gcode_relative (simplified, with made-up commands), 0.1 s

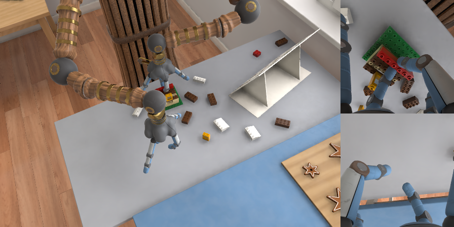R 717 -208 124, 0 0 -100, 79 61 0, 41, tips 0 -31 179, 144 0 159, 0 30 178, -146 0 158. L 392 -66 79, 0 0 -100, -100 8 0, 10, tips 0 13 178, 127 0 172, 0 -16 178, -127 0 173. Base. Camera 1342 -357 1197, -56 18 -81, 42 90 -9

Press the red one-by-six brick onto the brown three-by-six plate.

T2 G91 G1 X0.0 Y-0.2 Z-1.9 A0.0 B0.0 C0.0 S0.0
